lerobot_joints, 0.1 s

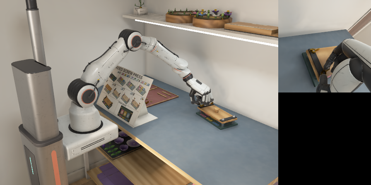R joints 6 46 79 -65 53 81, 777 -187 56, 2 -4 -100, 39 -92 4, 5, tips 25 47 154, 25 87 156, 9 61 105, -14 57 94, -30 56 84. Torso joints 533. Base. Camera -556 -1075 799, 62 68 -38, 74 -68 -1
{"j1.pos": 5.7, "j2.pos": 46.5, "j3.pos": 78.7, "j4.pos": -64.6, "j5.pos": 53.4, "j6.pos": 80.6, "grip.pos": 4, "thumb_x.pos": 24.7, "thumb_y.pos": 47.2, "thumb_z.pos": 154.1, "index_x.pos": 25.0, "index_y.pos": 86.5, "index_z.pos": 156.2, "middle_x.pos": 8.8, "middle_y.pos": 61.4, "middle_z.pos": 105.4, "ring_x.pos": -14.0, "ring_y.pos": 57.4, "ring_z.pos": 93.7, "little_x.pos": -29.9, "little_y.pos": 55.8, "little_z.pos": 84.3, "t1.pos": 532.6, "forward.pos": 0.0, "left.pos": 0.0, "turn_left.pos": 0.0}

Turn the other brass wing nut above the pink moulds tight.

{"j1.pos": 6.7, "j2.pos": 43.4, "j3.pos": 82.4, "j4.pos": -63.5, "j5.pos": 47.1, "j6.pos": 77.2, "grip.pos": 0, "thumb_x.pos": 31.1, "thumb_y.pos": 50.3, "thumb_z.pos": 151.8, "index_x.pos": 25.2, "index_y.pos": 81.5, "index_z.pos": 152.2, "middle_x.pos": 8.6, "middle_y.pos": 61.5, "middle_z.pos": 105.5, "ring_x.pos": -14.4, "ring_y.pos": 56.9, "ring_z.pos": 94.2, "little_x.pos": -29.5, "little_y.pos": 55.9, "little_z.pos": 84.2, "t1.pos": 532.8, "forward.pos": 0.0, "left.pos": 0.0, "turn_left.pos": 0.0}
